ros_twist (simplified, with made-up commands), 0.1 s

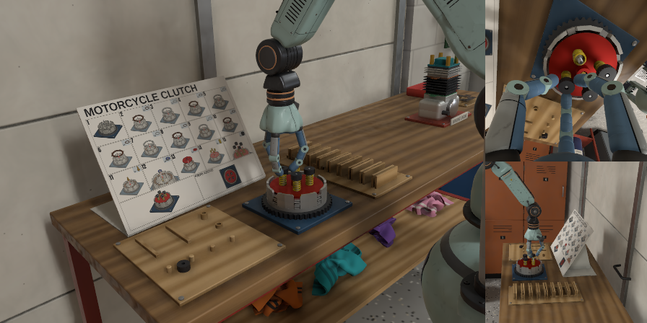R 454 24 943, 0 -1 -100, -100 9 -1, 26, tips 0 -21 147, 19 11 147, -18 11 146. Base. Camera -214 694 1334, 72 -59 -37, -65 -75 -6

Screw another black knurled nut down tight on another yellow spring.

twist: {linear: {x: 0.000, y: 0.000, z: 0.000}, angular: {x: 0.00, y: 0.00, z: 0.00}}
gripper: {position: 0.021}
thumb: {thumb_x: 0.000, thumb_y: 0.052, thumb_z: -0.004}
index: {index_x: -0.053, index_y: -0.027, index_z: 0.001}
middle: {middle_x: 0.025, middle_y: -0.024, middle_z: 0.008}
cmd_vel: {linear: {x: 0.000, y: 0.000}, angular: {z: 0.00}}
